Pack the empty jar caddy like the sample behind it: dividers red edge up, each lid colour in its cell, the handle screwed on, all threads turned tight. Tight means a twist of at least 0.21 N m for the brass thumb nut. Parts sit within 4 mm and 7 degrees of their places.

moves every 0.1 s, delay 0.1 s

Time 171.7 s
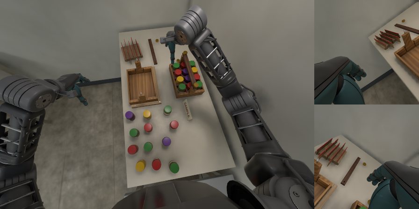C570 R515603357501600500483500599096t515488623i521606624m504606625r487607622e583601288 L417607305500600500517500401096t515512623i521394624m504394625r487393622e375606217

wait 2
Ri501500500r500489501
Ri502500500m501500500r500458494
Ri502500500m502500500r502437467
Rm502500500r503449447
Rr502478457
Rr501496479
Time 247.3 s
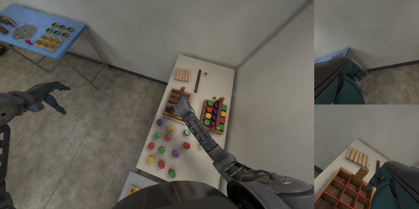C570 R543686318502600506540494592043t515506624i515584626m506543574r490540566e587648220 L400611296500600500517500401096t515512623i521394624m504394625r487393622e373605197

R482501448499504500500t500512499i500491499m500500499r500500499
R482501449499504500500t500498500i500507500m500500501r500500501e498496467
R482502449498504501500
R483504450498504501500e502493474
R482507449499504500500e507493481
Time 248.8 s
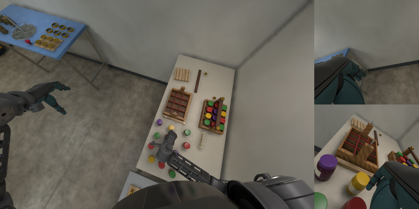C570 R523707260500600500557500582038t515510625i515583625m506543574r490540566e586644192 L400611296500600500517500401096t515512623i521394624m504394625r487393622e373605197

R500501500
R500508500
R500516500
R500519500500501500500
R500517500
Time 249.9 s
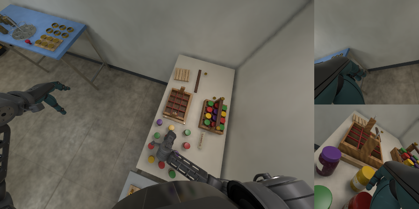C570 R523715260500600500557500582038t515510625i515583625m506543574r490540566e584644193 L400611296500600500517500401096t515512623i521394624m504394625r487393622e373605197

Rt500505500i500495500
Rt500504500i500495500
Rt500499500i500495500
R500500500i500495500
Ri500495500
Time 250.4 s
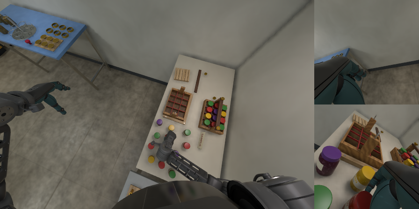C570 R523715260500600500557500582030t515514625i516574625m506543574r490540566e584644193 L400611296500600500517500401096t515512623i521394624m504394625r487393622e373605197

Ri500496500
Rt500502500i499500500
Rt500509499i500494499m500500499r500500499
Rt501518497i502485496m500500497r500500497
Rt502527494i503475492
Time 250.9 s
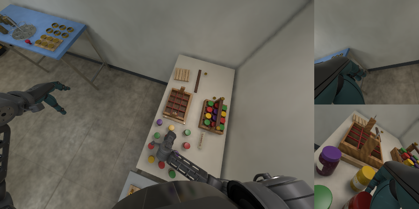C570 R523715260500600500557500582027t515516625i515571625m506543573r490540565e584644193 L400611296500600500517500401096t515512623i521394624m504394625r487393622e373605197

R500498500t502526494m500500497r500500497
R500489500t502527494i503475492m500500497r500500497
R500478500500501501500m500500497
R501464502501503501500m500500497r500500497e504497495
R503454504503506502500e503497495
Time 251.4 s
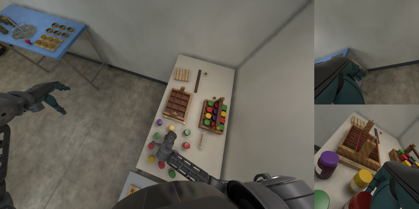C570 R523706260499600501559500581025t515517625i514570625m506544568r490540560e585643191 L400611296500600500517500401096t515512623i521394624m504394625r487393622e373605197

R504449510503508503500m500500497r500501497e500499496
R506449516503509503500
R509452525503509503500m500500497r500501498
R512458532504509503500
R515466539504510503500
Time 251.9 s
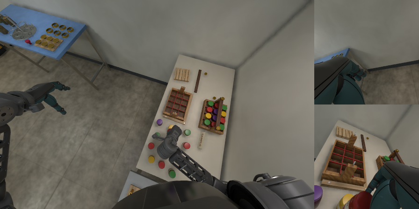C570 R526683269494600506570500572025t515517625i514570625m506544564r490541557e583644191 L400611296500600500517500401096t515512623i521394624m504394625r487393622e373605197

R516474544504510503500t501526493m500501499r500501499e488509523
R517481548504509504500e489509527
R518486550504509503500e489508529
R519492550504508503500e488507530
R518496551503508502500e488506532
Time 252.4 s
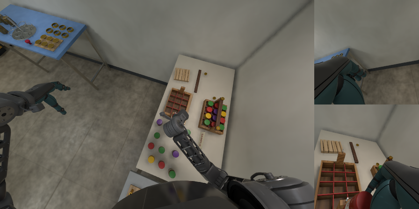C570 R535672294490598515581500559025t515517624i514570625m506544563r490542556e577648203 L400611296500600500517500401096t515512623i521394624m504394625r487393622e373605197

R518499552500508501500e486505538
R517500553497508499500e483503545
R517502552496509498500e483500548
R517505552496510498500e484496549
R517510551495511498500
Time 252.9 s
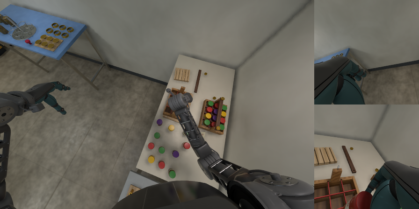C570 R545672322493599513589501545025t515518624i514570625m506545563r490542556e568650225 L400611296500600500517500401096t515512623i521394624m504394625r487393622e373605197

R516516550494512498500
R514524546495511498500
R513531541495510498500
R510537530496509498500
R506540520497508498500
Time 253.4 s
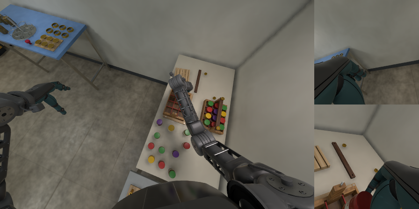C570 R553687348499600503597501524025t515518624i514570625m506545563r490542556e559642253 L400611296500600500517500401096t515512623i521394624m504394625r487393622e373605197

R502534509498506499500
R500524503498504499500e501494512
R500512500e505497506
hold
hold
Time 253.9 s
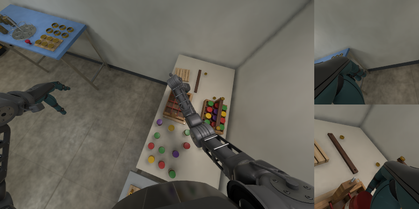C570 R554697350500600500598500518025t515518624i514570625m506545563r490542556e558639259 L400611296500600500517500401096t515512623i521394624m504394625r487393622e373605197

R500500500
R501500501
R502503505
R504506509500500499500
R504508509
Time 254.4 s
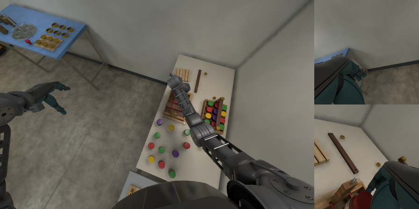C570 R555699351501600500598500518025t515518624i514570625m506545563r490542556e558638260 L400611296500600500517500401096t515512623i521394624m504394625r487393622e373605197

R503509507500500499500
R501512503
R499514501
R499518500
R500520500
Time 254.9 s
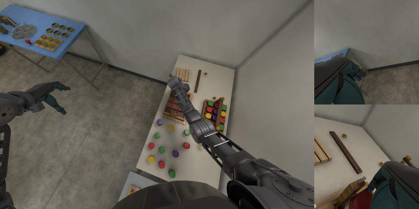C570 R556707353502600499598498518025t515518624i514570625m506545563r490542556e557635265 L400611296500600500517500401096t515512623i521394624m504394625r487393622e373605197

R500518500
R499515500
R499509500
hold
hold
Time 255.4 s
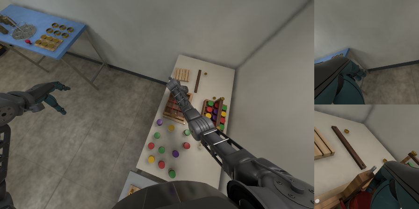C570 R556713354502600500598498518025t514518624i514570625m506545563r490542556e556633267 L400611296500600500517500401096t515512623i521394624m504394625r487393622e373605197

hold
Rt500513498i502486497
R500501500t500499500i500499500
Rt500498500i500502500
Rt500496500i500504500
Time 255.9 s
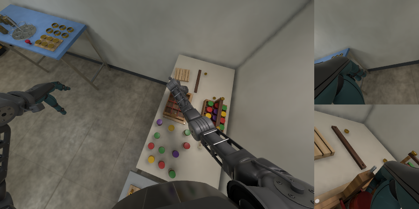C570 R556713353502600500598498518028t514515624i514572625m506545563r490542556e556633267 L400611296500600500517500401096t515512623i521394624m504394625r487393622e373605197

Rt501492500i500512500m500499503r500499502
Rt501492500i501512500m500500506r500499505
Rt501497500i501508500m500498507r500499506
Ri500502500m500500506r500499506
R500495500t500502500m500500505r500499505
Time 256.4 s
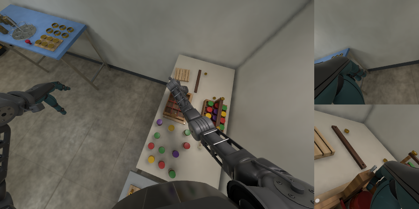C570 R556713353502600500598498518040t515508624i515584625m506543569r490541561e556633267 L400611296500600500517500401096t515512623i521394624m504394625r487393622e373605197

R501486500i500499500
R501475500m500500502r500500502
R501464500m500500501
R501458500m500500501
R501457500
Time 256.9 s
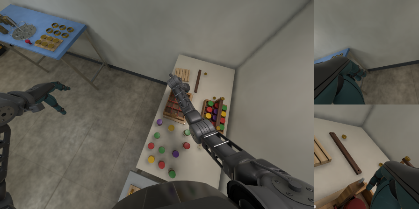C570 R556701353502600500598498518038t515510624i515583625m506543574r490540566e557636263 L400611296500600500517500401096t515512623i521394624m504394625r487393622e373605197

R500463500
R500473500
R500485500
R501494500
R500499500
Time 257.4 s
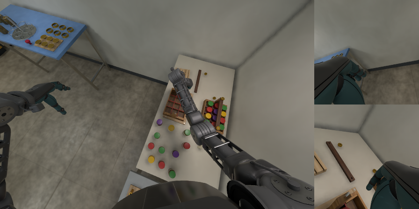C570 R556686353502600500598498518038t515510624i515583625m506543574r490540566e558637262 L400611296500600500517500401096t515512623i521394624m504394625r487393622e373605197

hold
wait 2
R500499500 L500499500
R500495500e503495501 L500495500e500495500
R500487500e503487501 L500487500e500487500
R500479500e501480501 L500479500e500480501
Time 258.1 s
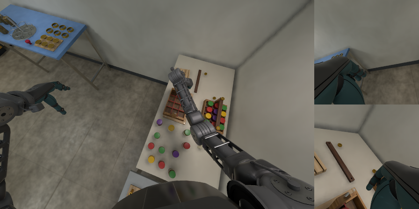C570 R556685353502600500598498518038t515510624i515583625m506543574r490540566e559637262 L400610296500600500517500401096t515512623i521394624m504394625r487393622e373604197

R500475500e500478500 L500475500e499477501
R500475500e500478500 L500474500e499476502
R500478500e500478500 L500477500e500478501
R500484500e499478500 L500484500e501481498
R500493500 L500494500
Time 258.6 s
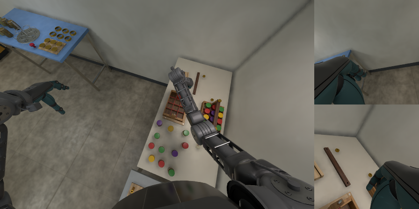C570 R553681354502600500598498518038t515510624i515583625m506543574r490540566e556632263 L397606297500600500517500401096t515512623i521394624m504394625r487393622e369600199

hold
hold
hold
hold
B500500501
B497502509
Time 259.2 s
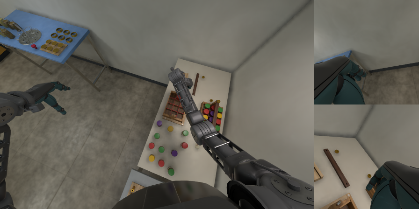C571 R554683350502600500598498518038t515510624i515583625m506543574r490540566e557634258 L398608292500600500517500401096t515512623i521394624m504394625r487393622e371602194

B490506525
B482511542
B477515556
B474518564
B473519567
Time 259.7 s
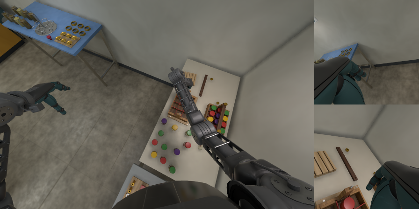C570 R545683353502600500597498523038t515510624i515583625m506543574r490540566e550634261 L392608288500600500522500402096t515512623i521394624m504394625r487393622e370602183

B475520565
B480519558
B485516546
L501500501 B490511530
B496504513
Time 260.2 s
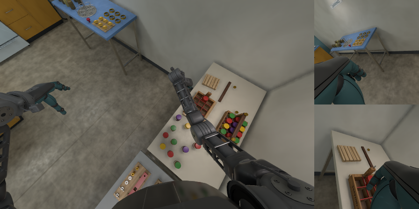C570 R550681355502600500598498520038t515510624i515583625m506543574r490540566e556632264 L396605294500600500520500402096t515512623i521394624m504394625r487393622e372600194

hold
hold
hold
hold
hold
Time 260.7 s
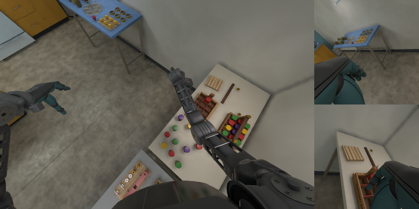C570 R552678354502600500599498517038t515510624i515583625m506543574r490540566e554629262 L396602298500600500516500401096t515512623i521394624m504394625r487393622e368597199

hold
R504500491
R509500481
R516501470500501500500
R519500463
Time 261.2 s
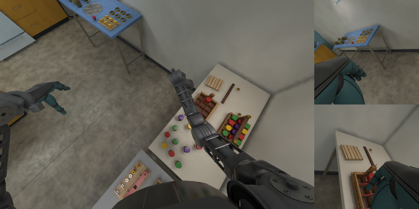C570 R554678350502600500599498517038t515510624i515583625m506543574r490540566e556632258 L396602298500600500516500401096t515512623i521394624m504394625r487393622e368597199

R522500457500501500500
R523500454500501500500
R523500453500502500500e522512456
R523501453
R523501453
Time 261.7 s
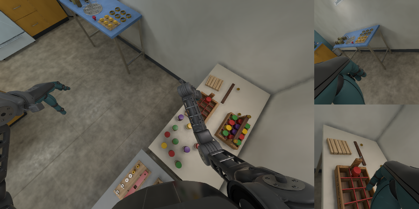C570 R564677327501600500599499515038t515510624i515583625m506543574r490540566e566640236 L396602298500600500516500401096t515512623i521394624m504394625r487393622e368597199

R523502453499501500500
R523503454499502500500
R523504454e519495454
R523507454500502499500e519491453
R523510454e519488453
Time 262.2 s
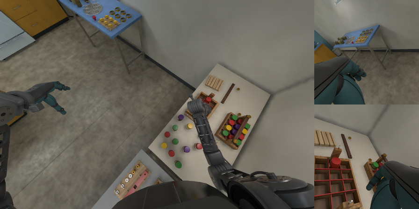C570 R578679299501600500599499513038t515510624i515583625m506543574r490540566e577639206 L396602298500600500516500401096t515512623i521394624m504394625r487393622e368597199

R521513455500502500500e528483457
R521516456e528480459
R521522459500501500500e518480461
R518528461500502500500e509481464
R516534466500502500500e505484472
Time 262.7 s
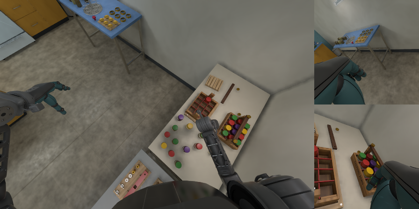C570 R588688276501600500599499510038t515510624i515583625m506543574r490540566e588630184 L396603298500600500516500401096t515512623i521394624m504394625r487393622e367597199

R514539473e502489481
R509542482500501500500e499496492
R505540489
R502532495500501500500
R501522498
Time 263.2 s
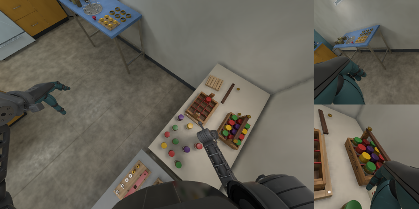C570 R594707265500600500600500508038t515510624i515583625m506543574r490540566e587627179 L396602298500600500516500401096t515512623i521394624m504394625r487393622e368597199

R500511501
hold
R500500500
hold
R500501500
R502508500
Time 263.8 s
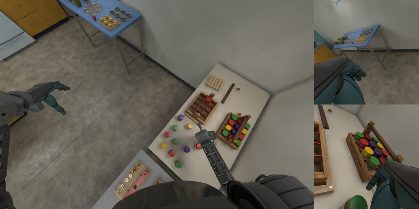C570 R594713265500600500600500508038t515510624i515583625m506543574r490540566e586628181 L396602298500600500516500401096t515512623i521394624m504394625r487393622e368597199

R504515499500501501500
R503518499
R501517500
R500510500
R500503500
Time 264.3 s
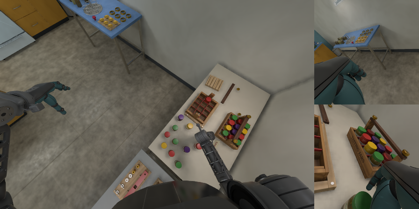C570 R595721264499600500600501507038t515510624i515583625m506543574r490540566e585630183 L396602298500600500516500401096t515512623i521394624m504394625r487393622e368597199

hold
hold
Rt500505500i500495500
hold
Rt500505500i500495500
Rt500504500i500495500
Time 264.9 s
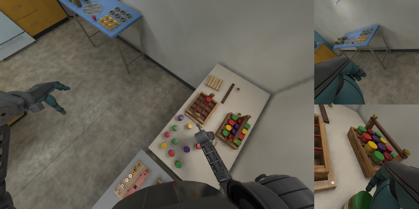C570 R595721264500600500600500507032t515514624i515579625m506543574r490540566e585630183 L396602298500600500516500401096t515512623i521394624m504394625r487393622e368597199

Rt500504500i500495500
Ri500495500
Rt500499500i500495500
Rt501500500i500499500
Rt501510499i501491499m500500499r500500499
Rt501521496i502483496m500500497r500500497
R500499500t502527494i503476493
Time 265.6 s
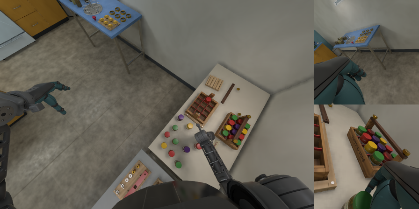C570 R595721264500600500600500507025t515518624i515572625m506543574r490540565e585630183 L396602298500600500516500401096t515512623i521394624m504394625r487393622e368597199

R500490500500499500500t502525494m500500497r500500497e506496497
R501478501500498500500t502526493i503474492m500500497r500500497e509493493
R503464505500496500500m500500497e512490490
R505455510500494500500m500500497r500500497e516489492
R510453520500492500500m500500497e519492500
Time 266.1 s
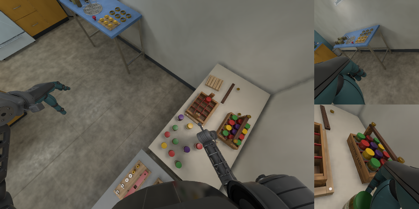C570 R595710266499600500599501511023t515519624i514572625m506544569r490541561e588628180 L396602298500600500516500401096t515512623i521394624m504394625r487393622e368597199

R515458530500491500500m500500497r500501497e521497510
R518467539500490500500e522501521
R521475544500490500500m500500497r500501498e522503528
R523483548501490500500e520504534
R524490550501491500500m500501498r500501499e518504537
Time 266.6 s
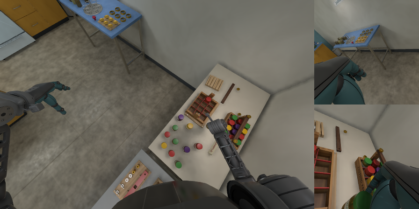C570 R606691287500600500595500530023t515519624i514572625m506544564r490542557e601627191 L396602298500600500516500401096t515512623i521394624m504394625r487393622e368597199

R524495550500492500500e515504539
R524497551500492500500e513503540
R524498550500492500500e511502540
R524498550501493500500e510500541
R523499550501493500500
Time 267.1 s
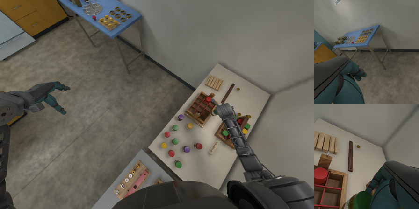C570 R618690311500600499591501542024t515519624i514572625m506544563r490543556e607628208 L396602298500600500516500401096t515512623i521394624m504394625r487393622e368597199

R523501550501492500500
R521506546501492500500
R519511540501492500500
R512516526500494500500t501526493m500501500
R506517512500496499500
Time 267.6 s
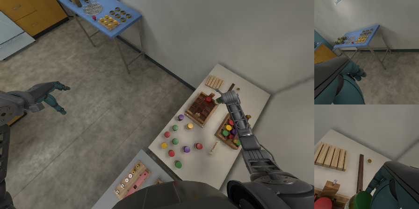C570 R630693334500600500584500554024t515519624i514572625m506545563r490543556e609627229 L396602298500600500516500401096t515512623i521394624m504394625r487393622e368597199

R500512502
R499505500
hold
hold
R498506500501500500500
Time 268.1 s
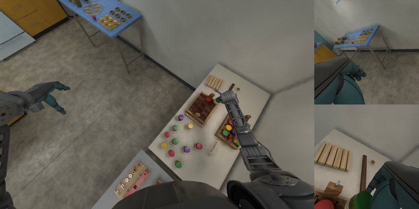C570 R630698336500600500583500556024t514519624i514572625m506545563r490543556e608627233 L396602298500600500516500401096t515512623i521394624m504394625r487393622e368597199

R496514500
R496520500
R498522500
R500520500
R500518500
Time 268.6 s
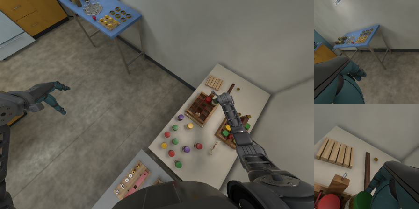C570 R629707336500600501583499556024t514519624i514572625m506545563r490543556e604629235 L396602298500600500516500401096t515512623i521394624m504394625r487393622e368597200

R500519500
R500522500
R499522500
R499518501
R500511500
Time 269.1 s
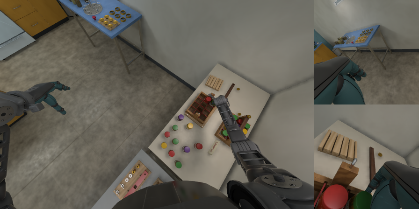C570 R629717336500600501583499556024t514519624i514572625m506545563r490543556e600630239 L396602298500600500516500401096t515512623i521394624m504394625r487393622e368597200

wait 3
R500502499t500513498i502486497
Rt501500500i500499500
Rt500498500i500502500
Rt500497500i500504500
Rt500491500i500511500m500499503r500499502
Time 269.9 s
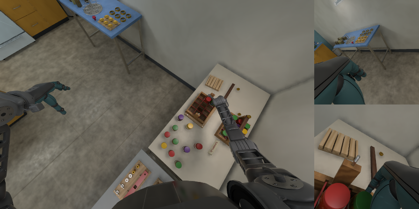C570 R629719336500600501583499556028t514517624i514574625m506545563r490543556e599630240 L396602298500600500516500401096t515512623i521394624m504394625r487393622e368597199

Rt501492500i501511500m500499506r500499505
Rt501495500i501507500r500499505
Rt501500500i501501500m500500506r500499506
R500494500m500500505r500499505
R500484500m500499505e510497493
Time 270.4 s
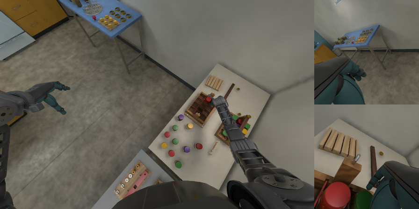C570 R629718336500600501583499556039t515510624i515584625m506544571r490541564e599630240 L396602298500600500516500401096t515512623i521394624m504394625r487393622e368597199

R499472499500499500500
R496461497500498500500r500500501
R487458491500498500500
R475461484500497500500
R465470478499496500500
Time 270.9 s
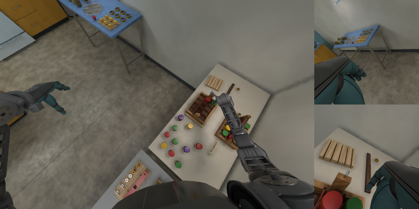C570 R625702334501600501581499558038t515510624i515584625m506543574r490540566e606629232 L396602298500600500516500401096t515512623i521394624m504394625r487393622e368597199

R459479474499496500500e503500473
R455487473500497500500e499501475
R454492472500497500500
R454496472499497501500
R454499472499497501500
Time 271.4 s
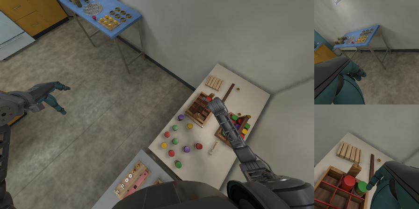C570 R602693320501600501577499564038t515510624i515584625m506543574r490540566e606629217 L396603298500600500516500401096t515512623i521394624m504394625r487393622e368597199

R454500472500497500500
R453501472500497500500e488505483
R453501472499497500500e488505485
R454500473499497500500e486505486
R454501472500497500500e484505486
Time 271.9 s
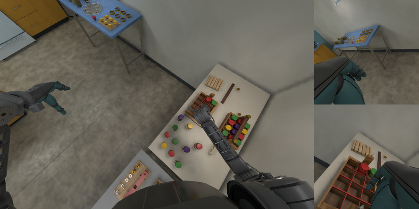C570 R574693304501600500573499568038t515510624i515584625m506543574r490540566e598633206 L396602298500600500516500401096t515512623i521394624m504394625r487393622e368597199

R453502472e483505486
R454504472499497500500
R454506473499496500500
R455511473500496500500
R457518474500497501500
